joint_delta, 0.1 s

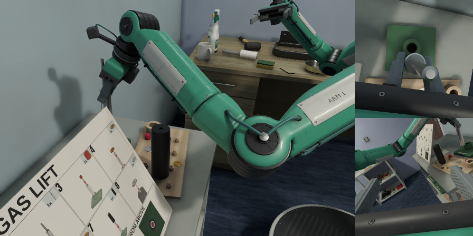R joints 41 28 -24 109 -63 70 -26, 518 -52 348, -17 98 -7, 94 14 -31, 110. L joints 45 57 -21 87 -133 91 32, 670 588 210, 43 21 -88, 43 -90 -1, 27. Torso joints 608. Camera 99 1016 549, 53 -69 -50, -78 -63 4

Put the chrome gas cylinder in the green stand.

L535479483448486488474490
